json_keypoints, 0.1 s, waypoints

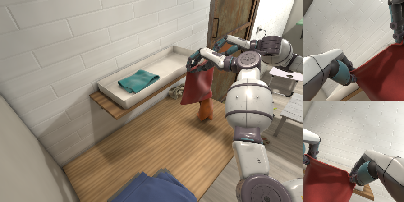R 735 -296 441, 76 7 -65, 64 -30 71, 0, tips 21 50 154, 30 63 155, 7 63 154. L 822 -113 446, 72 -12 -69, -64 29 -71, 0, tips 19 -48 154, 31 -61 154, 4 -62 154. Base. Camera 689 638 844, 36 -71 -61, -92 -37 -11
{"right": {"points": [644.6, -304.8, 518.7, 728.8, -293.4, 433.4, 741.6, -299.4, 447.6], "thumb": [21.2, 49.8, 153.9], "index": [30.1, 63.0, 155.0], "middle": [6.9, 62.5, 154.2]}, "left": {"points": [736.5, -99.2, 528.9, 816.0, -110.1, 439.2, 828.8, -116.0, 453.5], "thumb": [18.6, -48.1, 153.8], "index": [31.4, -61.0, 154.5], "middle": [4.1, -62.0, 154.4]}, "base": [0.0, 0.0, 0.000]}

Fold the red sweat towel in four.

{"right": {"points": [652.6, -285.9, 494.6, 734.3, -274.1, 407.0, 747.5, -280.3, 420.7], "thumb": [25.5, 86.3, 136.6], "index": [27.8, 38.9, 143.3], "middle": [7.1, 51.6, 148.2]}, "left": {"points": [745.5, -82.4, 503.7, 822.8, -90.3, 411.7, 835.9, -96.5, 425.4], "thumb": [25.3, -85.5, 137.0], "index": [28.2, -38.2, 143.9], "middle": [6.6, -50.6, 148.2]}, "base": [0.8, -0.1, 0.000]}
